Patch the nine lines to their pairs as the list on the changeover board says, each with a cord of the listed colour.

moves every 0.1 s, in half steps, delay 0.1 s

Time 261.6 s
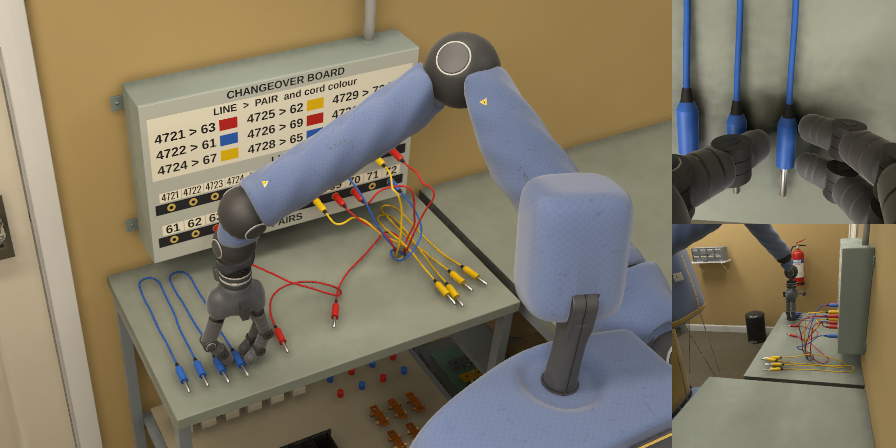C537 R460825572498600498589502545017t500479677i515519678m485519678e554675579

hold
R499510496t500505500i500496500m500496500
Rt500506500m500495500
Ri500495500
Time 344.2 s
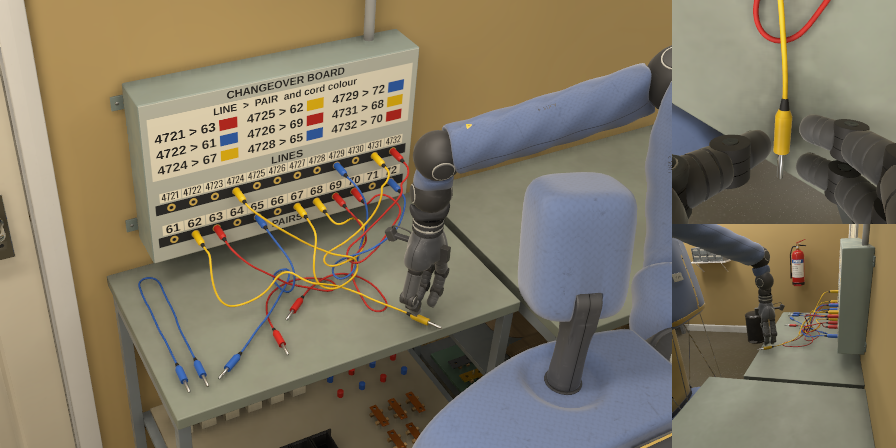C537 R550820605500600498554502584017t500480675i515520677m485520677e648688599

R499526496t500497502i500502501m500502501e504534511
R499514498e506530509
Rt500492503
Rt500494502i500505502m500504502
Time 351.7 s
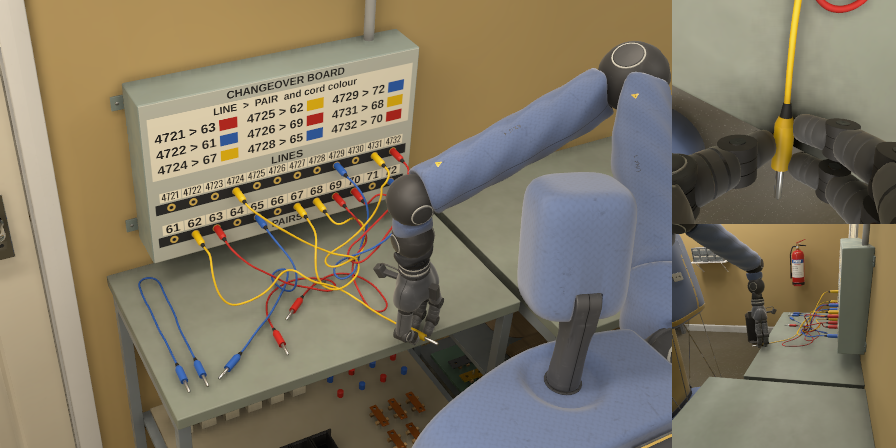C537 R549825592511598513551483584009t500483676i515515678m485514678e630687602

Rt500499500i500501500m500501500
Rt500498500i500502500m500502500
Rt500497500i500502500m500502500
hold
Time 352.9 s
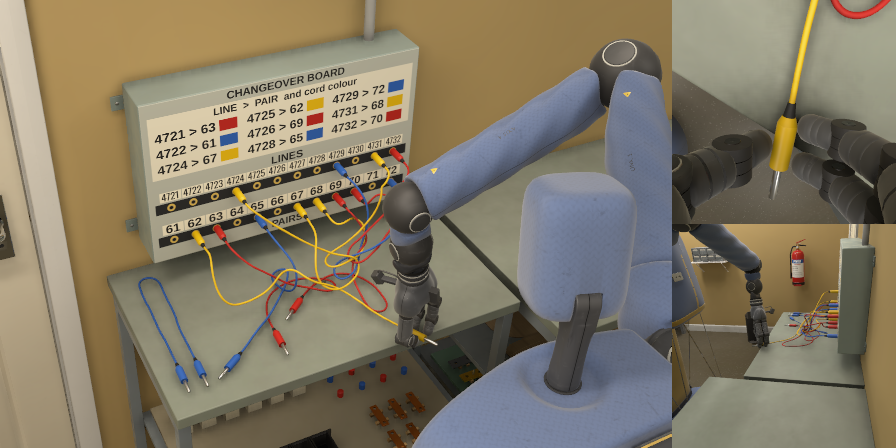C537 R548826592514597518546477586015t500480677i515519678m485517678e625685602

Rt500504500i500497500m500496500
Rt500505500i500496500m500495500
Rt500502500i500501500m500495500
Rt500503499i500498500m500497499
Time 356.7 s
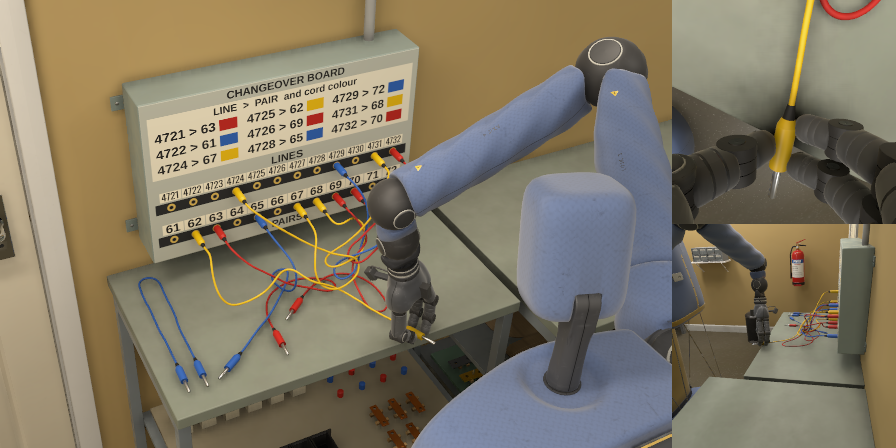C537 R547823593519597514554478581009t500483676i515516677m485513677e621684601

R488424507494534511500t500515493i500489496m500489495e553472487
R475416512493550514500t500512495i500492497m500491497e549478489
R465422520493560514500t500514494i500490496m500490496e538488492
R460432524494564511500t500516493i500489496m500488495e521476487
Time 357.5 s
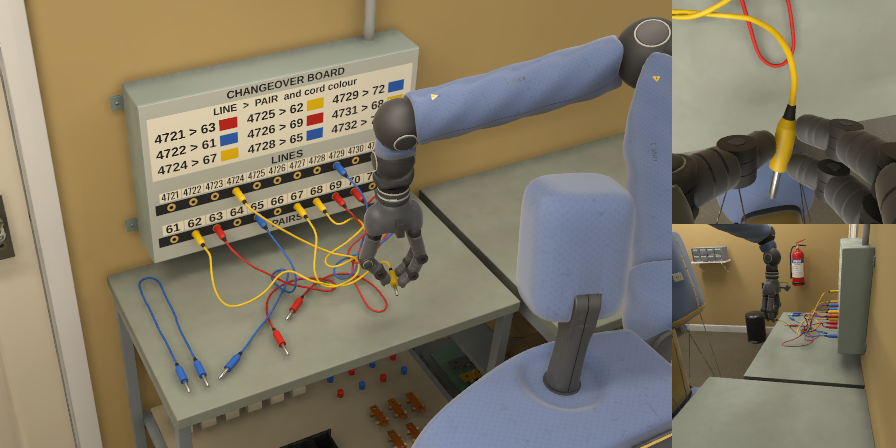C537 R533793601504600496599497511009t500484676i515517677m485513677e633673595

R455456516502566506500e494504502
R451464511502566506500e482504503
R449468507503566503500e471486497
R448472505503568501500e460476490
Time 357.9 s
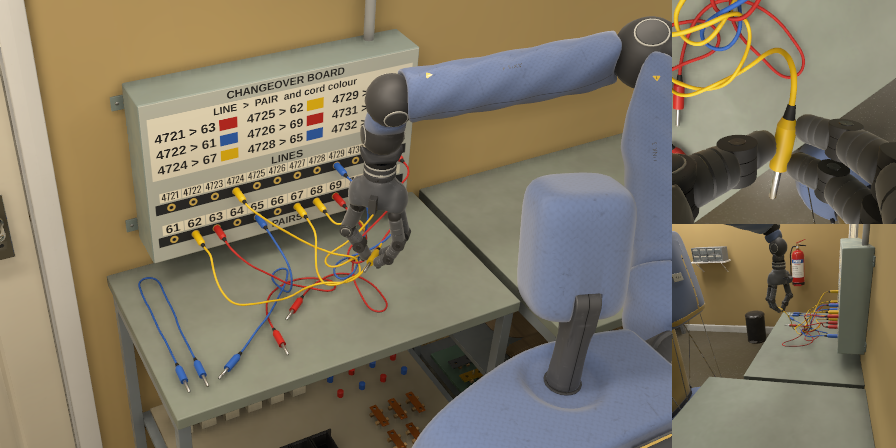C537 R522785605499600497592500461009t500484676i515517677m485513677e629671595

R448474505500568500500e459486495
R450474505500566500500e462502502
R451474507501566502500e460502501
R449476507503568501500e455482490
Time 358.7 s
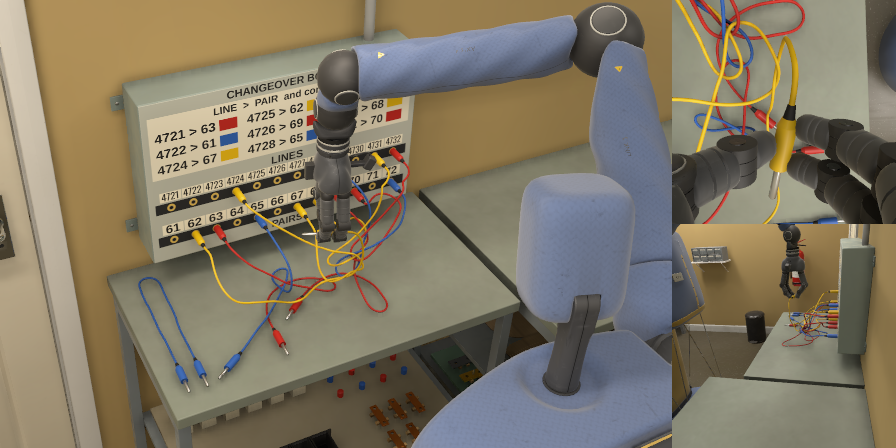C537 R499775609497600499513500401009t500484676i515517677m485513677e609665591

R449480518502566499500e447496491
R449486523500566500500e445510498
R447490530501568502500e442498489
R446492539503568501500e437500487
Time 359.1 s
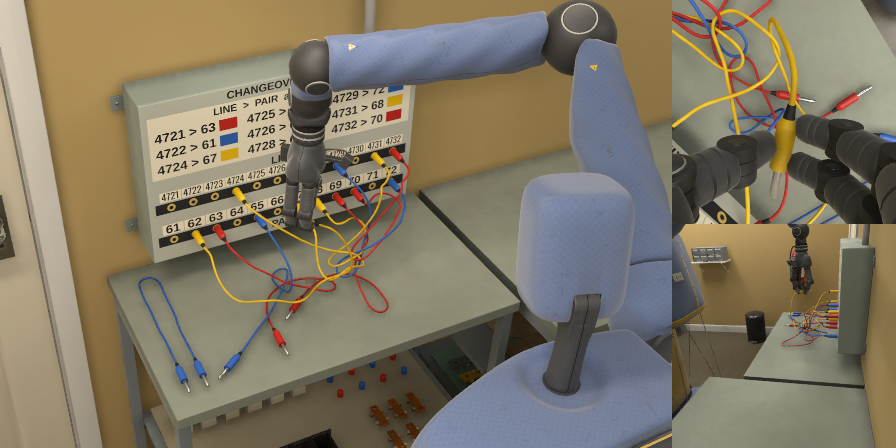C537 R488772615497600501462500408009t500484676i515517677m485513677e596663589

R446494543503566501500e434520496
R444506554503562501500e428540503
R445516563501554502500e419536498
R457520554500540500500e428520488
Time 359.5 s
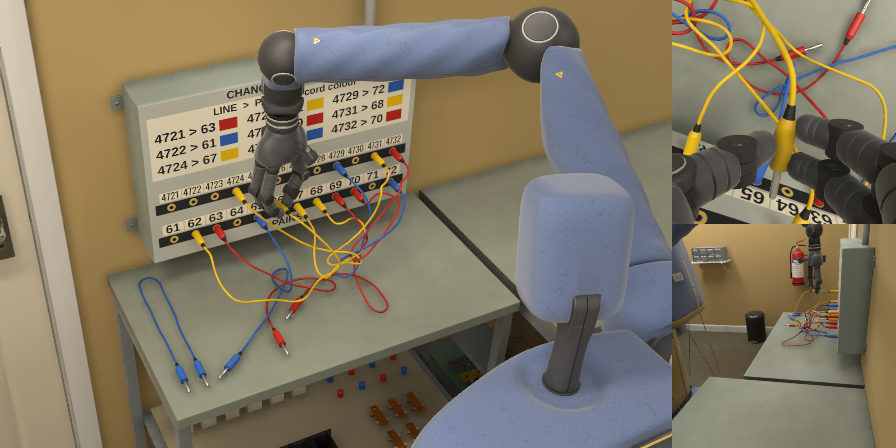C537 R476774628498600502424500435009t500484676i515517677m485513677e581668588

R471514535503524501500e451514491
R487504516
R499498503503502501500t500515494i500489496m500489496
Rt500512495i500491497m500491497
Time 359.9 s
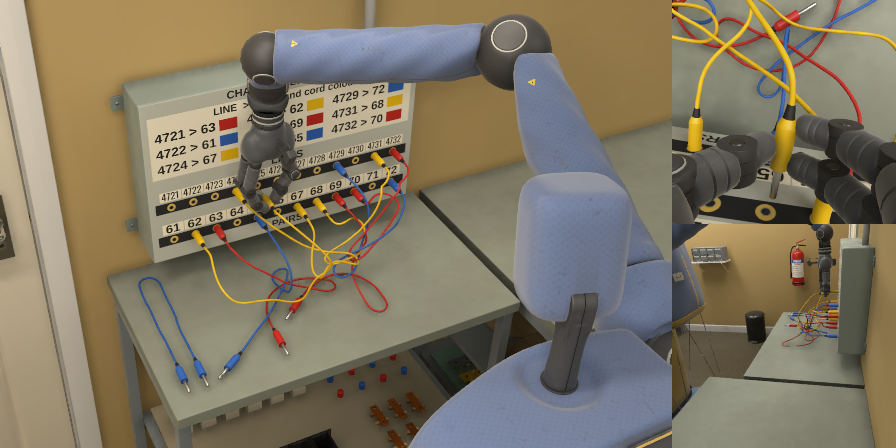C537 R472776633498600503417500444009t500483676i515517677m485513677e575669586

hold
R497498499
R494498507499500498500
R493498514
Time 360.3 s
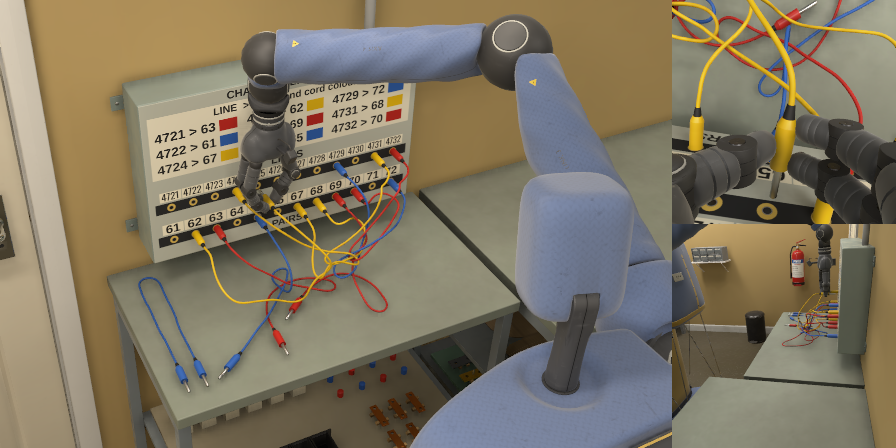C537 R472776634498600503417500444009t500483676i515517677m485513678e574670586

R491498514499502498500
R493498514
R492498512500500500500
R494498511
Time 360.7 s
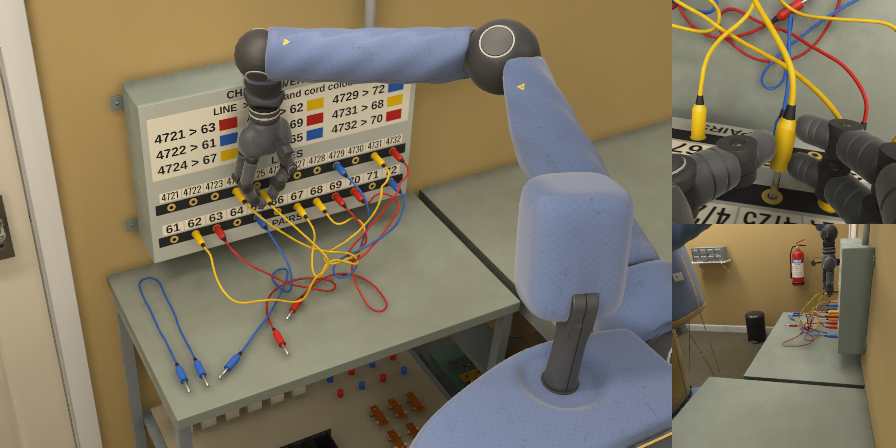C537 R470776638499600502417500445009t500483676i515517677m485513678e570672585

R492498512505500502500
R493498509508502503500
R496496506506502504500t500513495i500490496m500490496
Rt500515494i500489496m500488496
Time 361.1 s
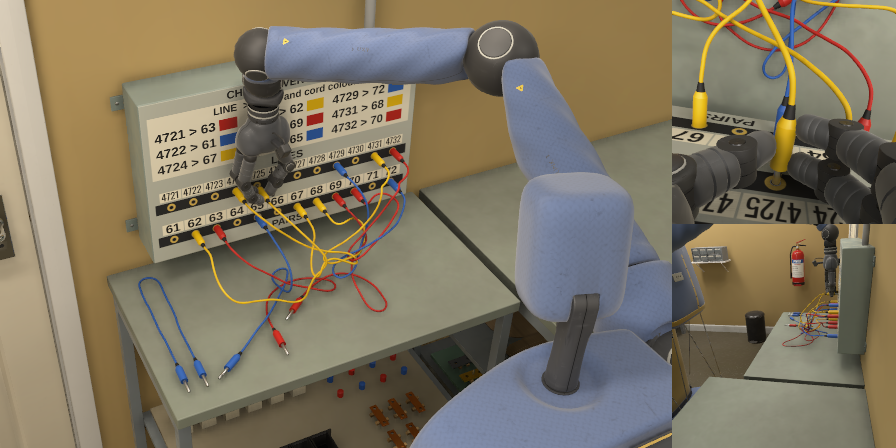C537 R469776640497600505416500445009t500483676i515517677m485513678e570672586

Rt500517493i500487495m500487495
Rt500517492m500486494
R499498496t500513494i500490496m500490495
R501500493503500501500t500504499i500497499m500496499
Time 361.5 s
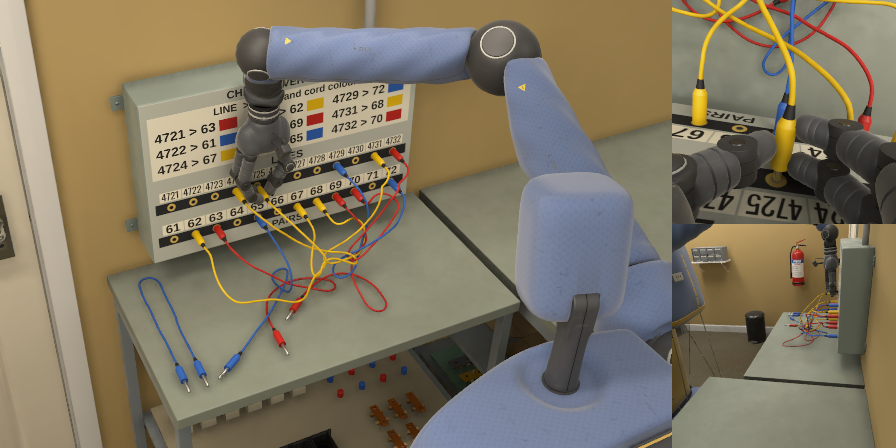C537 R469776640497600506416500446009t500483676i515517677m485513678e571672586

R504502488506502504500t500499500i500501500m500501500
R507502484507502506500t500498500i500503500m500502500
R508504482507500506500t500498500i500503500m500503500
Ri500502500
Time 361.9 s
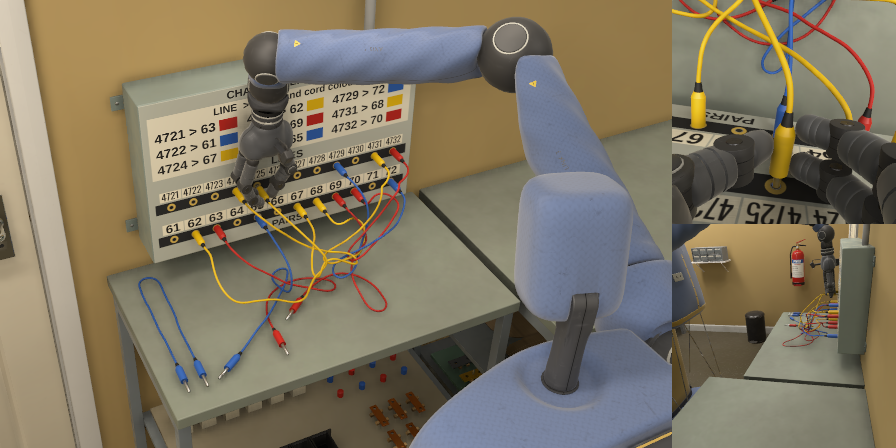C537 R470777638493599511416500446014t500481676i515519677m485515678e578671588

Ri500499500
Rt500500499
Rt500501500i500497501m500496501
R499498496t500500501i500497501
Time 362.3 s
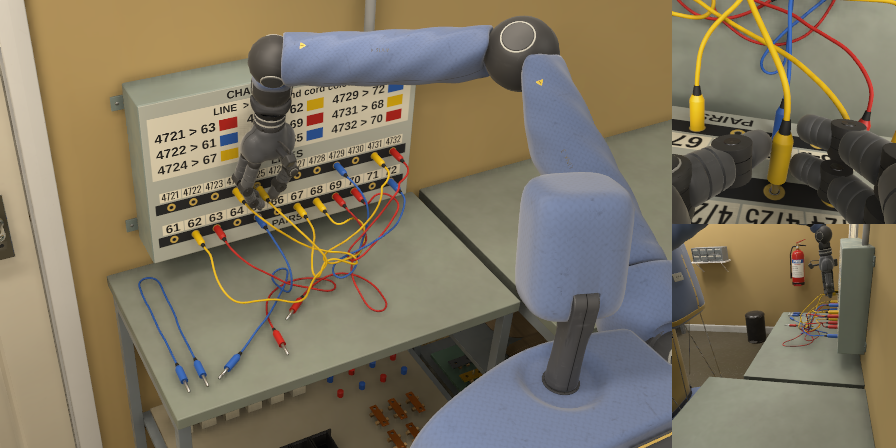C537 R470777638493599511416499446014t500480676i515518678m485515678e578671588

Rt500499500i500496500m500496500
Ri500495500m500500499
Ri500495500
Ri500495500
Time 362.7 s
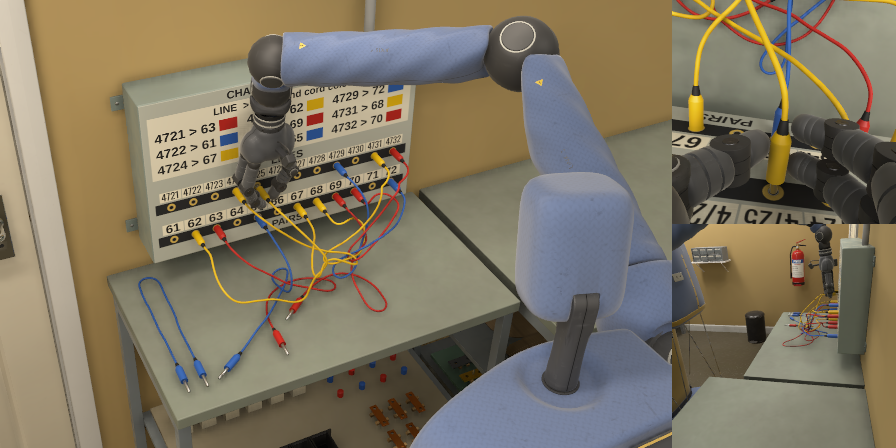C537 R470777638493599511416500446012t500478676i515513678m485513678e578671588

Ri500495500m500501500
Ri500498500
Rt500514495i500490495m500490496
Rt500528486i500479489m500479490
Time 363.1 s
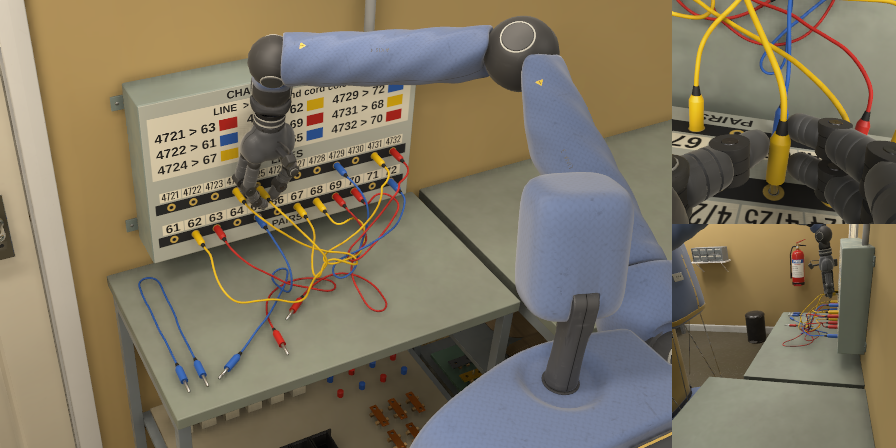C537 R470777638493599511416500446010t500479676i515510678m485513677e578671588

Rt500533483i500475487m500475488
Rt500526487i500480490m500480491
Rt500525488
hold
R498496501
R496494506
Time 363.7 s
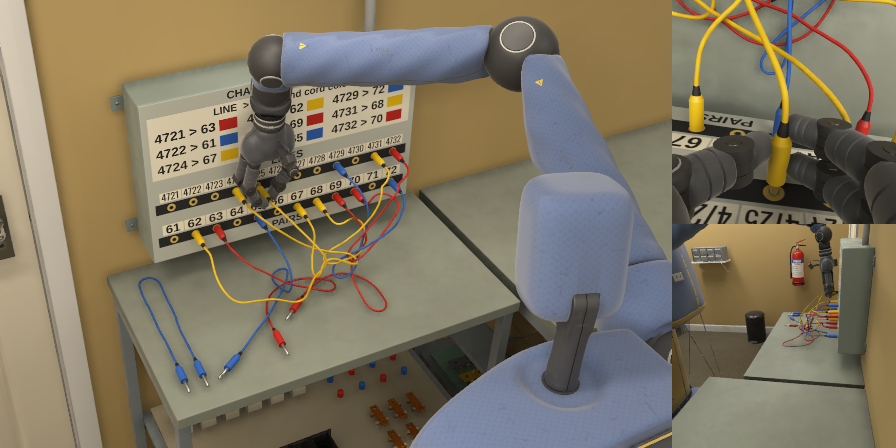C537 R470777638493599511416500446006t500482675i515509677m485512677e578671588

R493494509t500527486i500479489m500479490
R491496514t500530484i500476487m500476488
R488496520t500534481i500473485m500473486
R487496522t500535480i500471484m500472485
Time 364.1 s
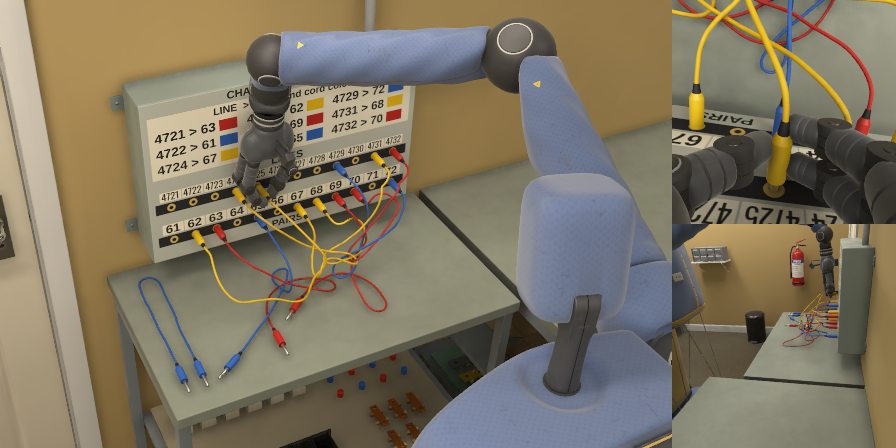C537 R470777639493599510416500446006t500482675i515509677m485512677e576672588

R490496517
R493494509
hold
hold
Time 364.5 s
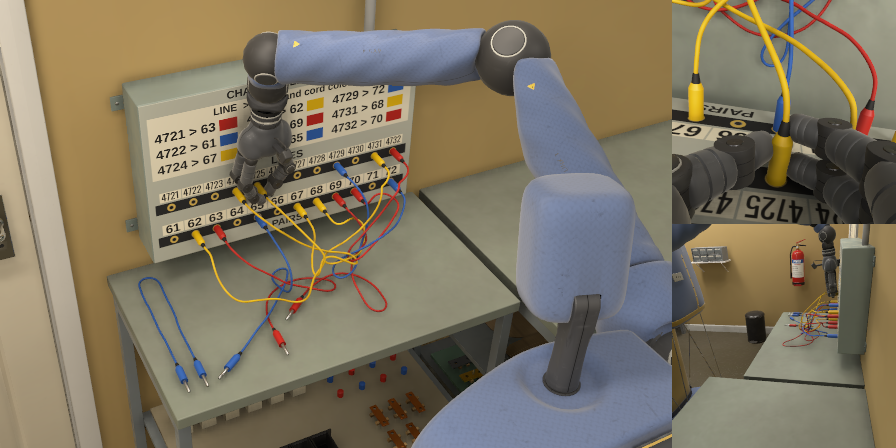C537 R468777641493599510416499446006t500482675i515509677m485512677e575673588

R497494503t500532483i500475487m500475488
R498494501t500518492i500489493m500488494
R500494500502500499500t500502500i500505499m500504500
Rt500495502i500511501m500509501
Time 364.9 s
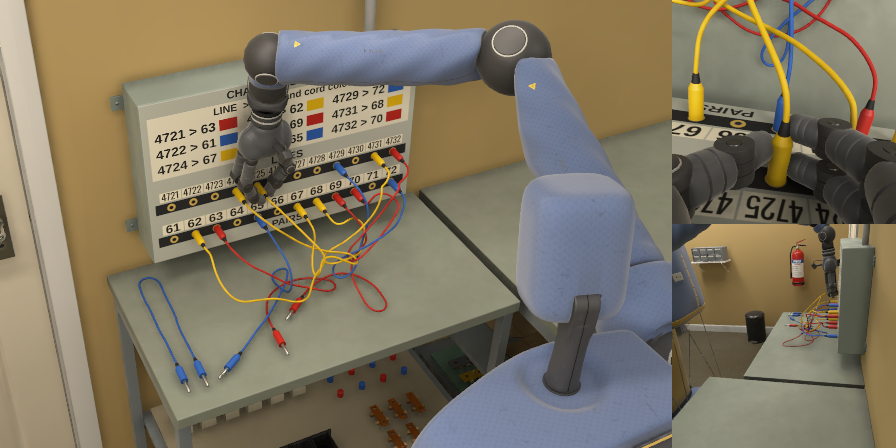C537 R469777641493599511416500446007t500482675i515511677m485512677e575673588

R497494499i500511501m500509501
Rt500495501i500510501m500508501
Ri500503500m500507501
R500496494t500499500m500507502
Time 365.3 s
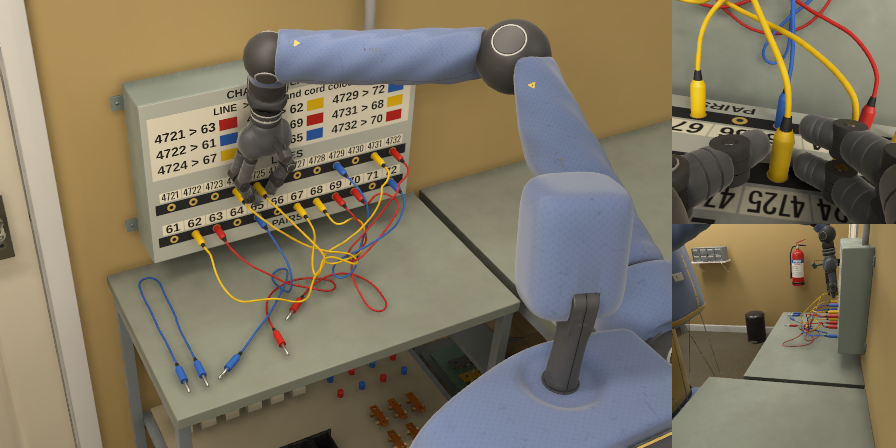C537 R468777642493599511416500446021t500477677i515522678m485519677e575672588

R502484488t500501500m500507502e498492494
R507470480
R520458458i500499500m500502500
R532454434497500497500m500497499
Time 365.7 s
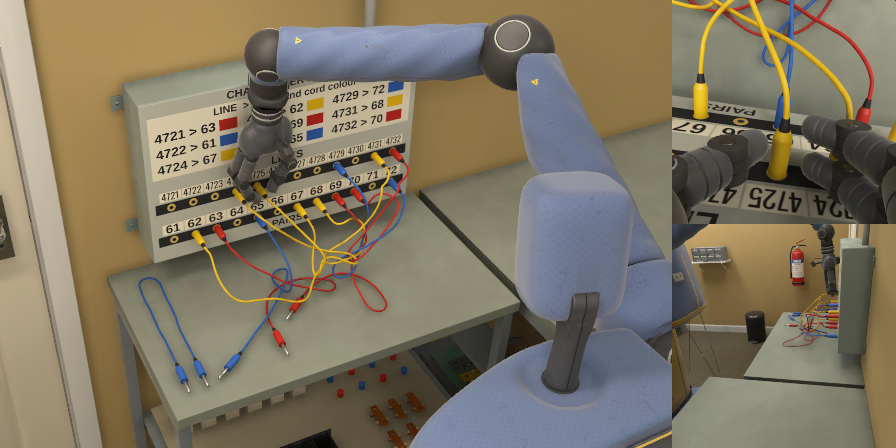C537 R470773638493599511416500446024t500478677i515522678m485525679e579667587

R545468413494494496500m500496499e543470496
R548486399491482495500e547474499
R549508396490464491500e542484503
R543522403490446491500e529490502
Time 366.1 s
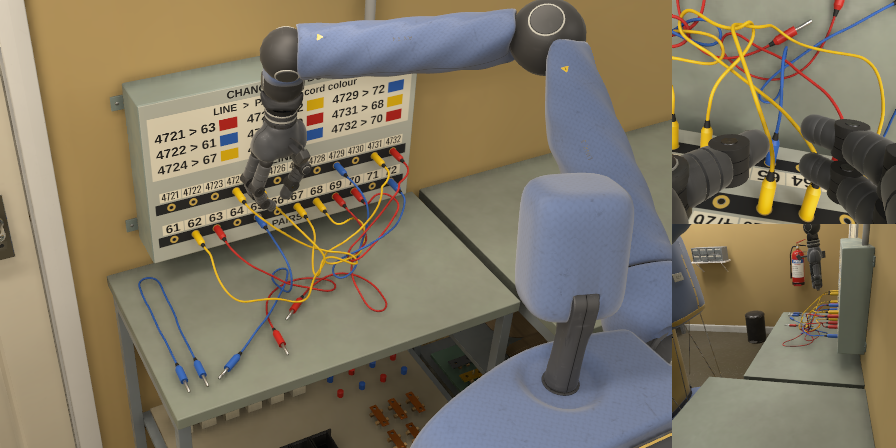C537 R479768619495600507422500438021t500478677i515521678m485522678e590660586

R535530415493440492500
R528528431493444492500
R519520450495458493500
R513514467497472497500
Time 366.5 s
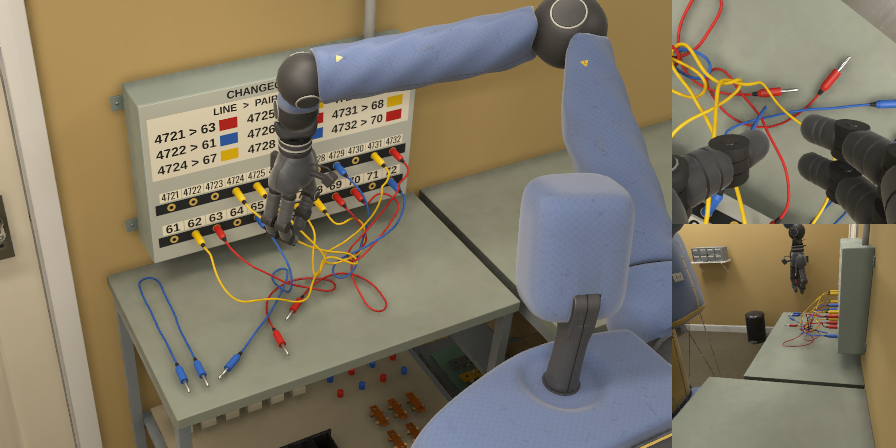C537 R487774602499600501454501411021t500478677i515521678m485522678e594658585

R506506483497486499500
hold
hold
R497502497499488498500t500501500
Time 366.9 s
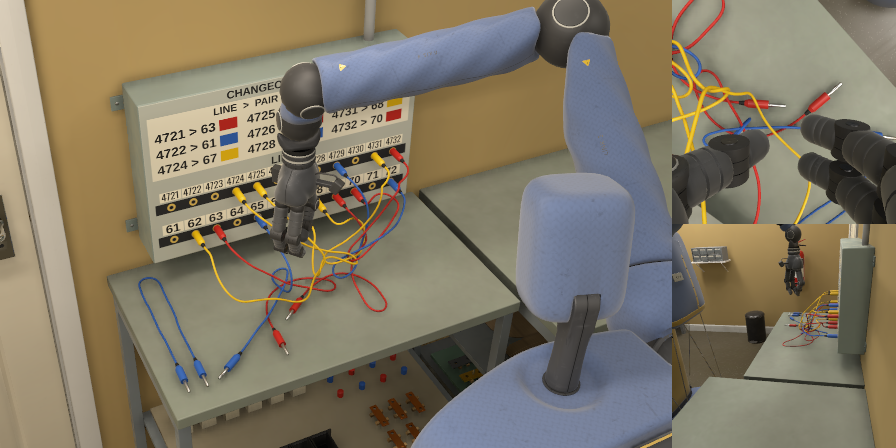C537 R488776599499600500462500408021t500478677i515521678m485522678e595659585

R495506498499472498500t500501500i500499500m500499500e487496494
R493512499500454500500t500501500
R493518499500440500500t500499500
R491520499500432500500t500499500e482494492
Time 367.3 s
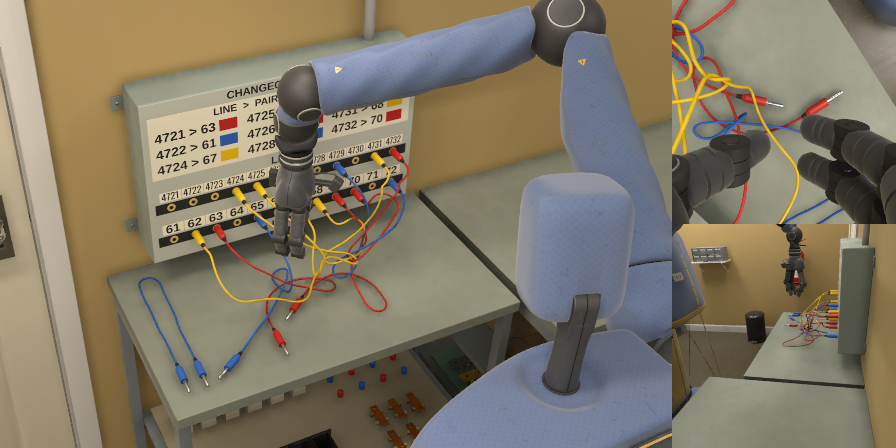C537 R487778599500600500488500401020t500479677i515521678m485521678e592657584

R491520499500430500500e478492489
R490518497500430500500e481494490
R490522497501430502500e479498491
R493532503501432502500e483518507
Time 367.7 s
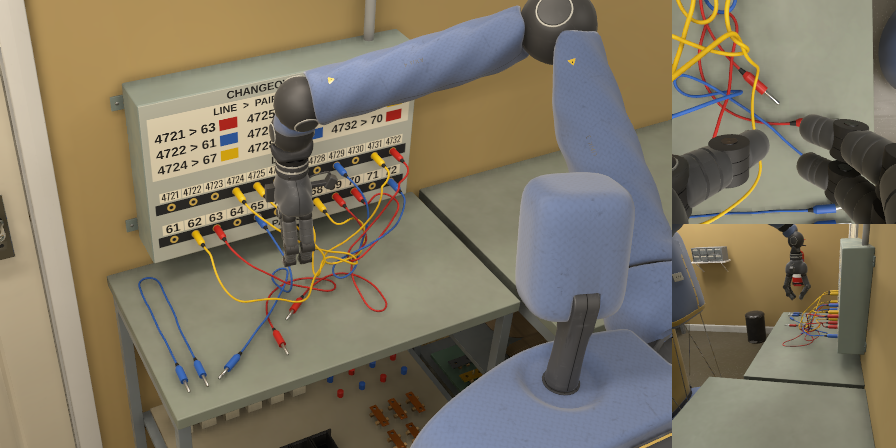C537 R485783600500600500540499409020t500478677i515520678m485521678e587655581

R494546507500432500500e485538523
R496566510500432500500e485558534
R496576512503436501500e486564536
R498566512503450501500e487550527
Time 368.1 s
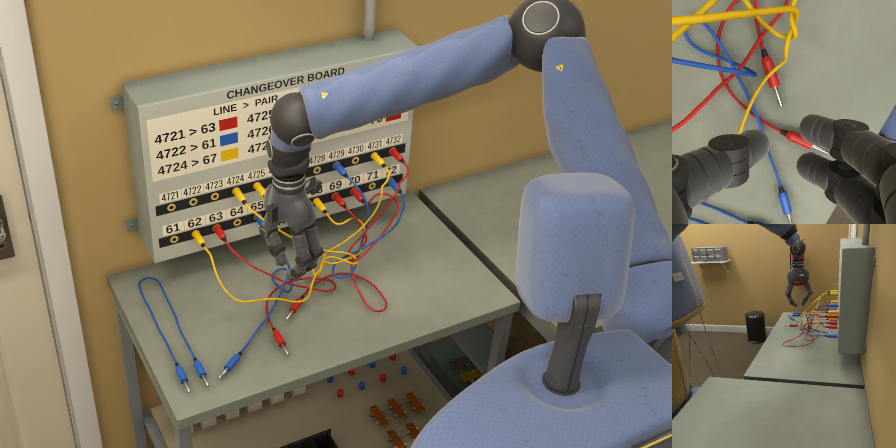C537 R484796602500600500581500441020t500478677i515520678m485521678e584665587

R499542507500466500500e491538521
R498518501500482500500e497528514
hold
hold
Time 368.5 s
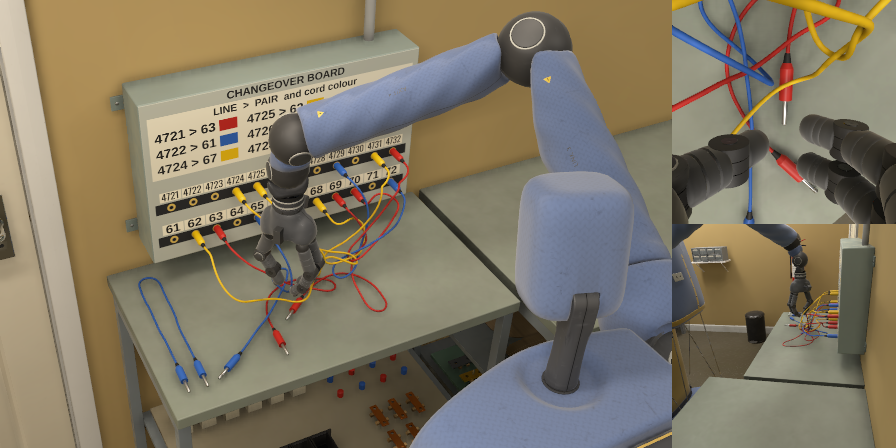C537 R484805604500600500592500460020t500478677i515520678m485521678e583670589

hold
R500510494
R497526488501500502500
R494544485
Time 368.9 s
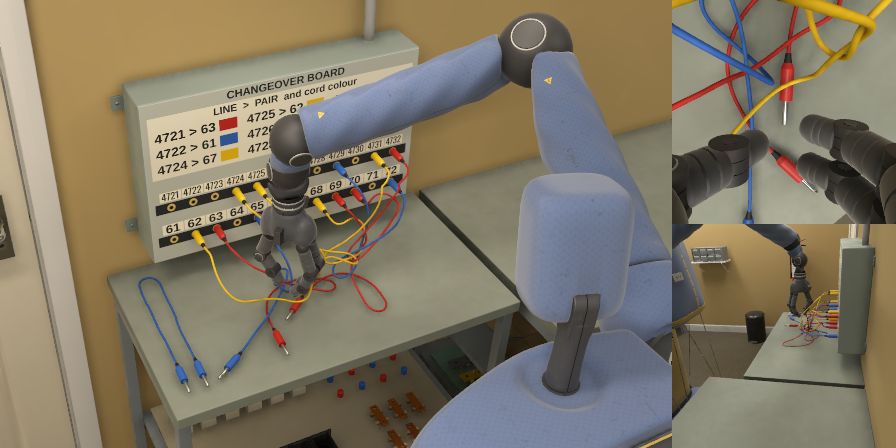C537 R484806603500600500592500460020t500478677i515520678m485521678e583672590

R493556483499500503500
R496560484501498502500
R497554488501498502500e488536513
R499540492501500502500e491528510
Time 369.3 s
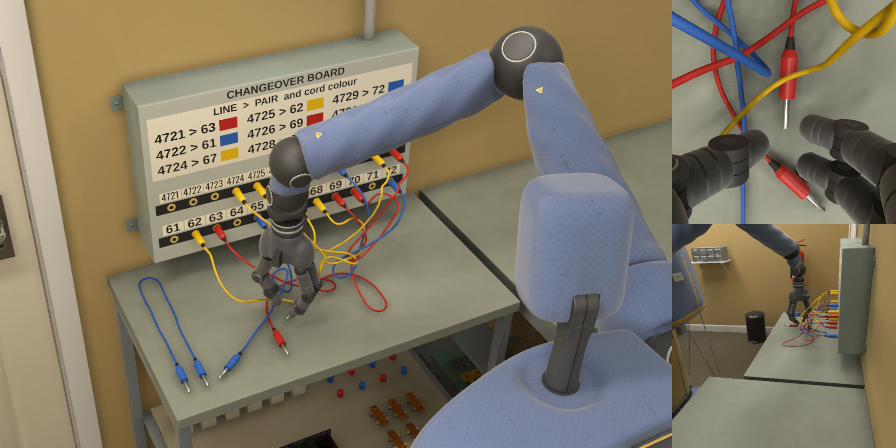C537 R483819601499600500592501461020t500478677i515520678m485521678e580680593

R499526498e497524510
R506512509e509532516
R511502522e521538522
R513498532e522526517
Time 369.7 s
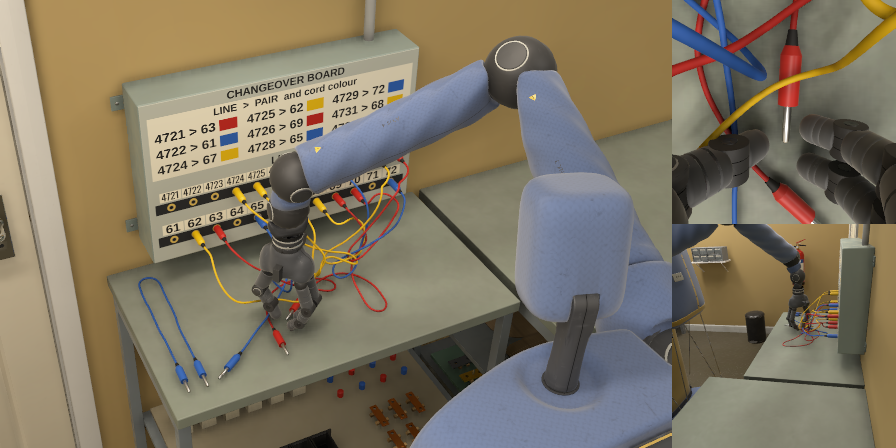C537 R483824602498600500592502461020t500478677i515520678m485521678e583685596

R513498532
R512496530
R511498528
R508502520
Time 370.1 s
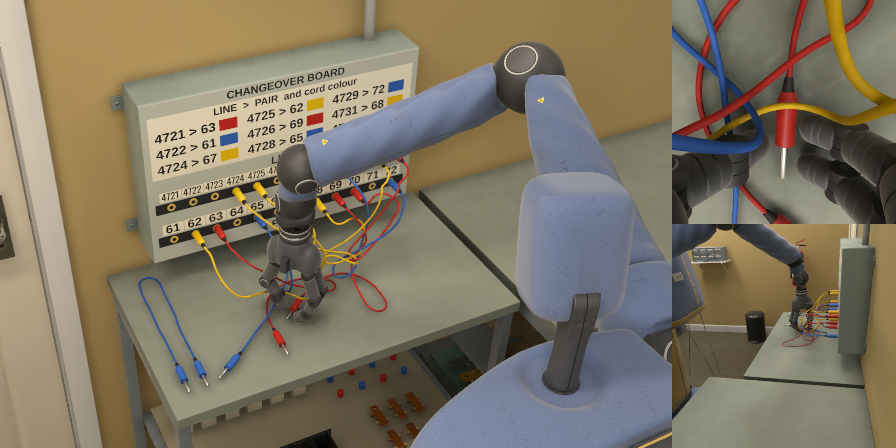C537 R486824609498600500592502461020t500478677i515520678m485521678e586686598

R504508509
hold
Rt500504500i500497501m500497501
Rt500505500m500496501
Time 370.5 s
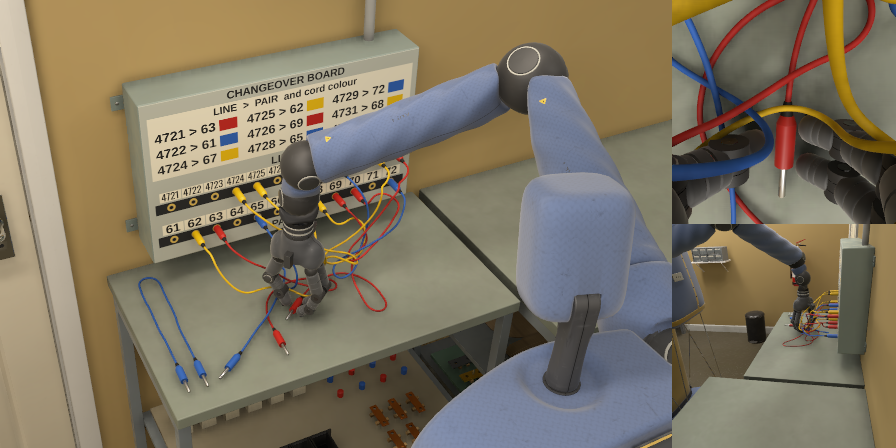C537 R487825611498600500592502461019t500478676i515520677m485520677e586687598

Ri500496500
Rt500505500i500496500m500495500
Rt500505500i500496500m500495500
Rt500499500i500501500m500499500
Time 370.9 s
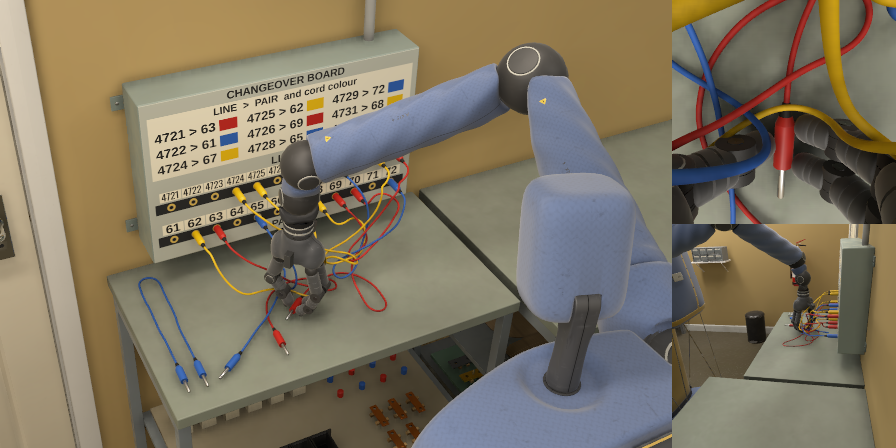C537 R487825612498600500592502461011t500483677i515516678m485516678e586687598

Rt500506498i500496499m500496499
Rt500511495i500491497m500491497
Rt500516494i500488496m500488496
hold
